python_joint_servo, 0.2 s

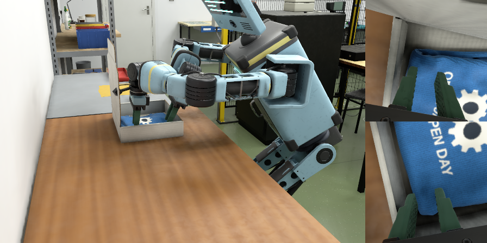R joints 131 -5 -96 93 -106 84 -91, 482 117 64, 41 3 -91, 18 -98 5, 26. L joints 125 28 -89 82 -93 87 -114, 614 145 62, 11 -3 -99, 20 -98 5, 25. Torso joints 313. Base. Camera 521 1471 561, -7 -93 -35, -100 7 0
right.servo_j([2.293, -0.082, -1.684, 1.630, -1.857, 1.472, -1.593])
right.gripper.move(0.026)
left.servo_j([2.182, 0.488, -1.552, 1.431, -1.620, 1.523, -1.995])
left.gripper.move(0.025)
torso.move(0.313)
base.move(0.000, 0.000, 0.000)

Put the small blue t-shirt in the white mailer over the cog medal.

right.servo_j([2.314, -0.062, -1.644, 1.644, -1.834, 1.470, -1.607])
right.gripper.move(0.029)
left.servo_j([2.220, 0.474, -1.551, 1.418, -1.606, 1.581, -1.998])
left.gripper.move(0.028)
